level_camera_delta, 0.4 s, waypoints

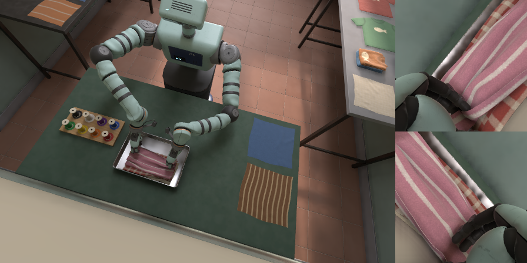R -229 946 337, 0 100 0, -28 0 -96, 25, tips 13 21 104, 18 58 105, 3 58 105. L -57 947 267, 0 100 0, 39 0 92, 25, tips 13 -21 105, 18 -58 105, 4 -58 105. Base. Camera 1754, 7 91 42, 100 -8 0

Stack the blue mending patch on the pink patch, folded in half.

R500480500500501500506t500497500i500503500m500503500 L500479500500499500506t500503500i500497500m500497500 B500500500
